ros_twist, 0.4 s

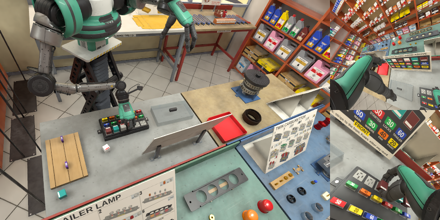R 383 -193 64, 5 -1 -100, 83 -55 5, 23, tips 15 28 124, 24 65 125, 6 65 125, -11 43 56, -22 42 51. L 490 -84 555, 0 0 -100, -100 0 0, 96, tips 15 12 123, 21 -106 124, 4 -106 125, -13 -107 122, -28 -104 102. Base. Camera 710 -685 871, -20 64 -74, 86 48 19

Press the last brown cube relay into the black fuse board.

right_twist: {linear: {x: -0.002, y: 0.001, z: -0.031}, angular: {x: 0.00, y: 0.00, z: 0.00}}
right_gripper: {position: 0.007}
right_thumb: {thumb_x: 0.005, thumb_y: 0.040, thumb_z: -0.023}
right_index: {index_x: -0.002, index_y: -0.021, index_z: -0.011}
right_middle: {middle_x: -0.002, middle_y: -0.018, middle_z: -0.010}
right_ring: {ring_x: 0.000, ring_y: 0.000, ring_z: 0.000}
right_little: {little_x: 0.000, little_y: 0.000, little_z: 0.000}
left_twist: {linear: {x: 0.000, y: 0.000, z: 0.000}, angular: {x: 0.00, y: 0.00, z: 0.00}}
left_gripper: {position: 0.096}
left_thumb: {thumb_x: 0.000, thumb_y: 0.000, thumb_z: 0.000}
left_index: {index_x: 0.000, index_y: 0.000, index_z: 0.000}
left_middle: {middle_x: 0.000, middle_y: 0.000, middle_z: 0.000}
left_ring: {ring_x: 0.000, ring_y: 0.000, ring_z: 0.000}
left_little: {little_x: 0.000, little_y: 0.000, little_z: 0.000}
cmd_vel: {linear: {x: 0.000, y: 0.000}, angular: {z: 0.000}}
